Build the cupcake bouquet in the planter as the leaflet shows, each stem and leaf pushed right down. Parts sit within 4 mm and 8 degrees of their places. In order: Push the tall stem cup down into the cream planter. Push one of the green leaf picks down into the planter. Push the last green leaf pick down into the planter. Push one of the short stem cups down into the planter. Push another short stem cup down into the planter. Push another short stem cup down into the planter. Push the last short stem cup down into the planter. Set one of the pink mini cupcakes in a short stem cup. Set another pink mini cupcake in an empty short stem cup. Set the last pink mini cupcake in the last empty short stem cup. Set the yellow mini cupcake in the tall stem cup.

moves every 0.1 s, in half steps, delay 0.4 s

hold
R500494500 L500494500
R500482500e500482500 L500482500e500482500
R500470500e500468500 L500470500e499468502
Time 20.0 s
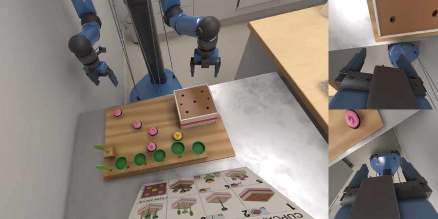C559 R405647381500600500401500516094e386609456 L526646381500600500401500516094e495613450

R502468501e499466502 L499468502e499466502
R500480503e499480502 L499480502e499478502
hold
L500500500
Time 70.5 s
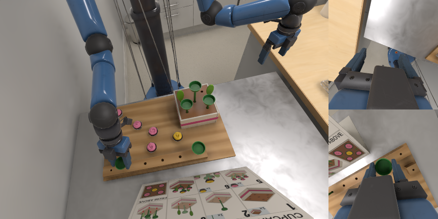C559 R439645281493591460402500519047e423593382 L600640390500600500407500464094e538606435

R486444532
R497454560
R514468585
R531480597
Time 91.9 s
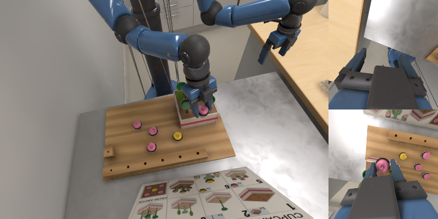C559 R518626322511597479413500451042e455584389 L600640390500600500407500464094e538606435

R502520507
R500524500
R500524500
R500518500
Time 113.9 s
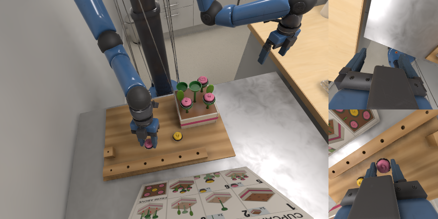C559 R462653302494594466402500519043e430598393 L600640390500600500407500464094e538606435

R505482512500494500500
R515454531500484500500
R524438555500478500500
R529438574500476500500
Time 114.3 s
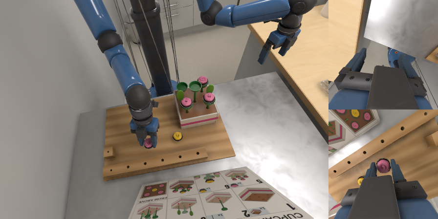C559 R462652302494594466402500519043e430598393 L600640390500600500407500464094e538606435

R533442585502474501500
R534446589502472501500
R536448591500470500500
R540450592500472500500
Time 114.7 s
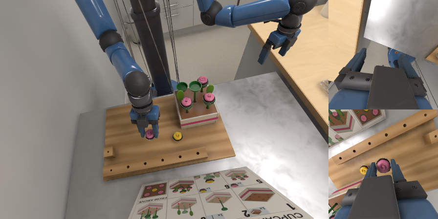C559 R466642310498594466400500507043e429601398 L600640390500600500407500464094e538606435

R549454588500472500500
R557458585502472501500
R569466577502472501500
R584480568501472498500
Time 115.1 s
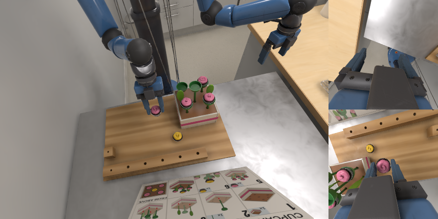C559 R474630330505594466401500485043e427605408 L600640390500600500407500464094e538606435

R581498556501474498500
R567516538502478501500
R544526522500484500500
R518528510
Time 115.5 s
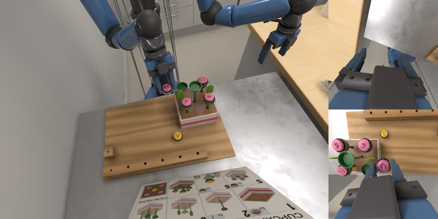C559 R487622348512594467406500465043e429606414 L600640390500600500407500464094e538606435

R502526501501498498500
R498522499
R500520500
R500516500
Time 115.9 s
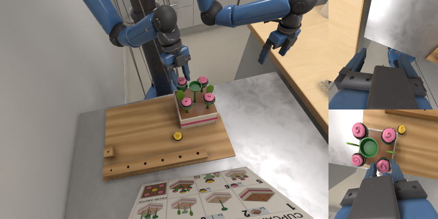C559 R500626355516594469412499452043e433606416 L600640390500600500407500464094e538606435

R500508500
hold
hold
hold
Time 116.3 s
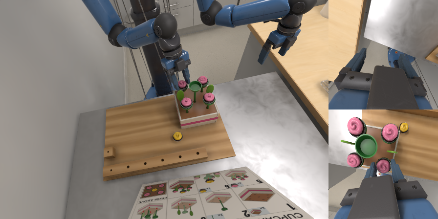C559 R500631355517594470413500451043e432606417 L600640390500600500407500464094e538606435

R499500502500500500510
hold
R500500500
hold
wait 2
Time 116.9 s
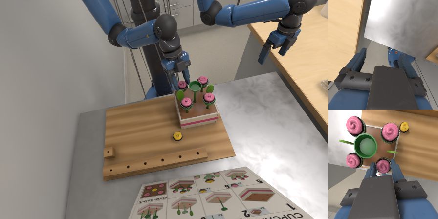C559 R500631355517594470413500451043e431606417 L600640390500600500407500464094e538606435

R500486500
R500462500
R496444492500492500500
R490438478500478503500
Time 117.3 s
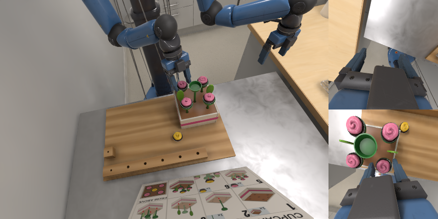C559 R500632355517594470413500451053e431606417 L600640390500600500407500464094e538606435

R478450463500468503500
R467468449502464501500
R458490441502462501507
R457508440502464501500
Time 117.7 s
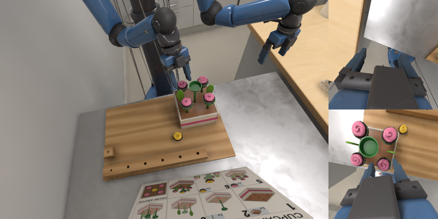C559 R500624354518594470414500449053e433605415 L600640390500600500407500464094e538606435

R460524442502464501500
R464534443499464502500
R470542446499464502500
R476550448499464502500
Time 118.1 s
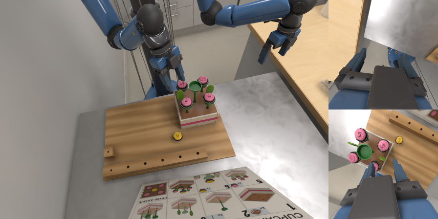C559 R493617344523594477430499428053e433603408 L600640390500600500407500464094e538606435

R483556452500464503500
R493562455500464503500
R502564460500464500500
R511566465500464500500
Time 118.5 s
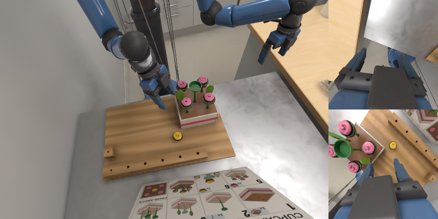C559 R485624331528595484453499412060e430602401 L600640390500600500407500464094e538606435

R520568470499464502500
R529568475499464502500
R534564479500466503500
R531554482500470503500
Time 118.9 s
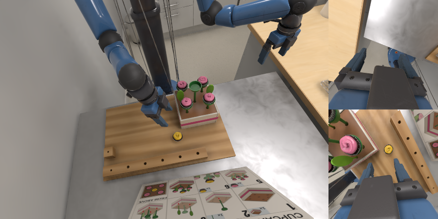C559 R483638321530595493479500402060e429599394 L600640390500600500407500464094e538606435

R522536487499478502500
R510516495
R503502500
hold
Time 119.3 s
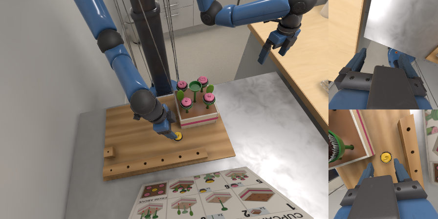C559 R489653315530596502506500400060e435592385 L600640390500600500407500464094e538606435

hold
hold
R500512500
R499524502
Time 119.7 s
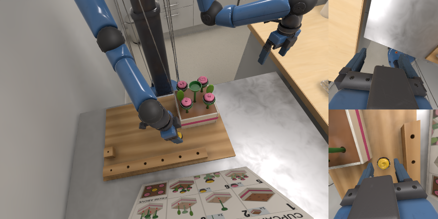C559 R492658313529596505516500401060e438587380 L600640390500600500407500464094e538606435

R497528500
R497528500
R500524500
R502518501500500500482
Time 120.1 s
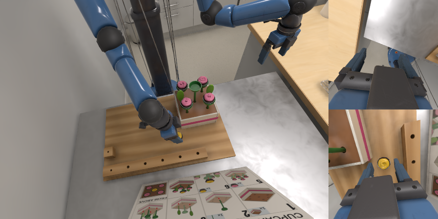C559 R492659314529596504516500401060e438587380 L600640390500600500407500464094e538606435

hold
R499502502
hold
hold
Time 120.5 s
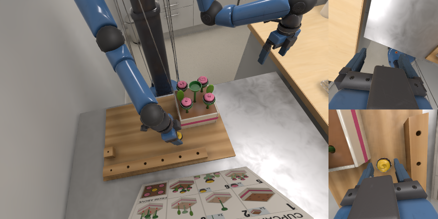C559 R492665314529596505516500401060e439585378 L600640390500600500407500464094e538606435

hold
hold
R500500500
R500498500
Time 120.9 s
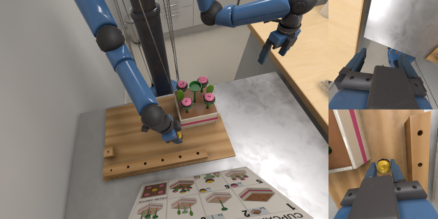C559 R492666314529596505516500401042e439584378 L600640390500600500407500464094e538606435

R500486500
R500472500
R500456500
R500446500
R499452502
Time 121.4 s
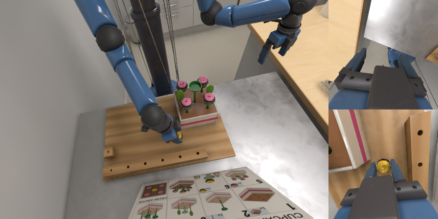C559 R492666314529596505516500401042e439584378 L600640390500600500407500464094e538606435

R500464500
R500482500
R500494500
hold
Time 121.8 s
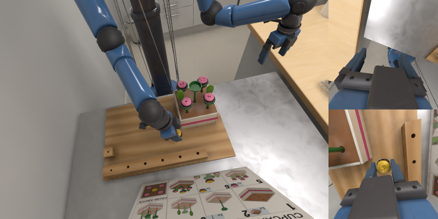C559 R492658314529596504516500401042e438587380 L600640390500600500407500464094e538606435

hold
R497468497500512500500
R494436495500524500500
R500420500500530500500
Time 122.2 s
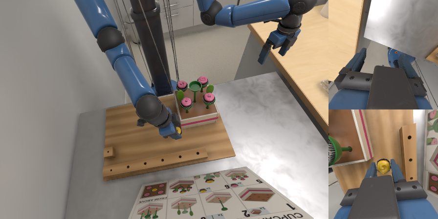C559 R492653314528596505516500401042e437588381 L600640390500600500407500464094e538606435

R509414511500534500500
R521418525500536500500
R530424536500536500500
R536430544500534500500
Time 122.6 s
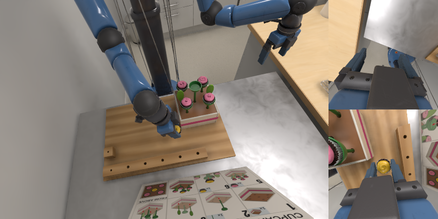C559 R491646313529596502507500400042e436589382 L600640390500600500407500464094e538606435

R540438552501534498500
R542448562501536498500
R543456567500536500500
R543468573502534501500
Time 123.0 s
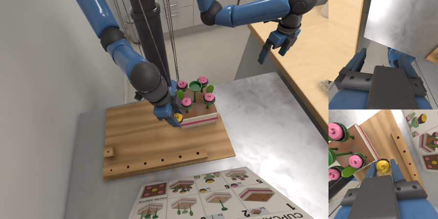C559 R495628318528596494480499402042e438592387 L600640390500600500407500464094e538606435

R543480576502534501500
R535494567500530500500
R526504553501524498500
R513514532501512498500
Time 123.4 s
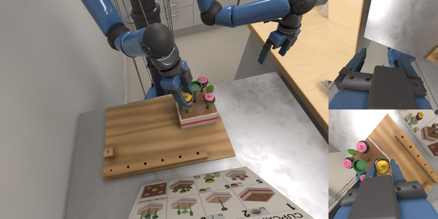C559 R504616331526596486454499411042e442594394 L600640390500600500407500464094e538606435

R502522510
R498526499500500500500
R498524499
R500516500
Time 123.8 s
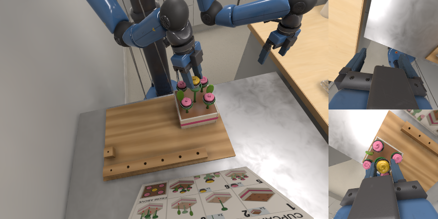C559 R512614345522596481435500424042e446596402 L600640390500600500407500464094e538606435

R500510500
R500506500
hold
hold
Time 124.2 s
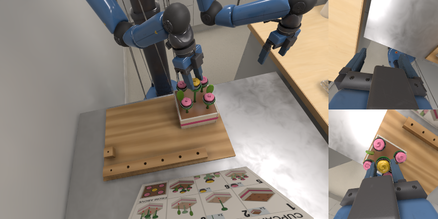C559 R512619346522596481434500425042e445598404 L600640390500600500407500464094e538606435

R500500500500500500511
hold
hold
hold
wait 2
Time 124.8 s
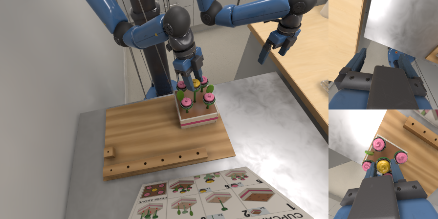C559 R512621346522596481434500425042e444598404 L600640390500600500407500464094e538606435

R499494502
R499474502
R497454503498500499500
R488444511494500492500
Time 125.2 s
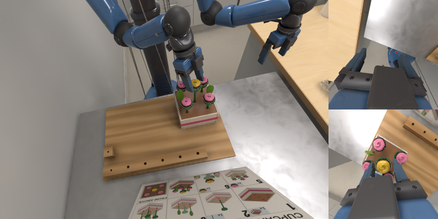C559 R512621346522596481434500425053e444598404 L600640390500600500407500464094e538606435

R472446524489500485500
R454454539483500480500
R439460551480500478500
R435464555480500478500
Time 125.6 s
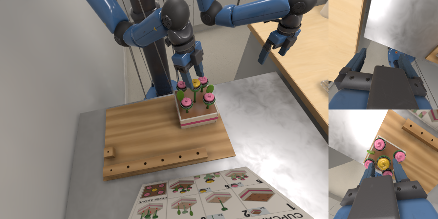C559 R512614347523595479434500425053e445597404 L600640390500600500407500464094e538606435

R436466554480500478500
R447476544483500480500
R462486533489500485500
R479494519494500492500
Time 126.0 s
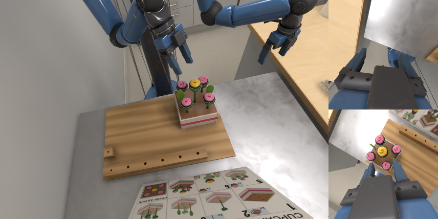C559 R501604356537587467434500425053e435604412 L600640390500600500407500464094e538606435

hold
hold
hold
hold
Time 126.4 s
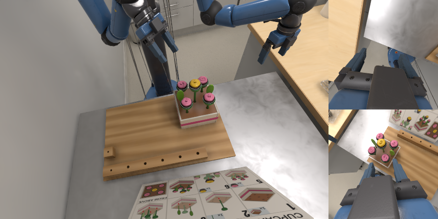C559 R491599365548577458434500425053e420610425 L600640390500600500407500464094e538606435

hold
hold
hold
hold
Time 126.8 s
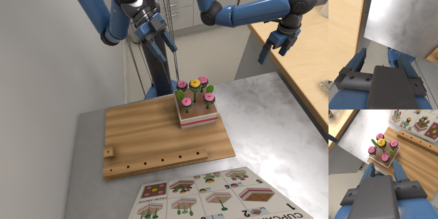C559 R491599365549576458434500425053e418610426 L600640390500600500407500464094e538606435

hold
hold
hold
hold
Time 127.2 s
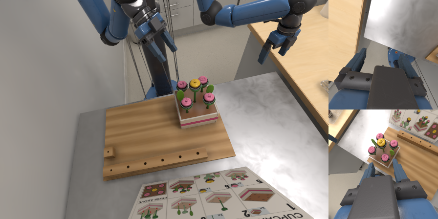C559 R490599365549577458434500425053e418610426 L600640390500600500407500464094e538606435

hold
hold
hold
hold
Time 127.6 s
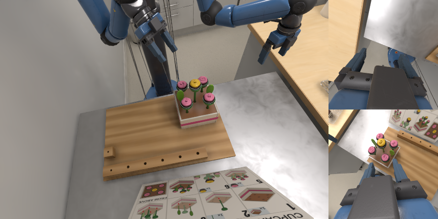C559 R491599365549577458434500425053e418610426 L600640390500600500407500464094e538606435

done
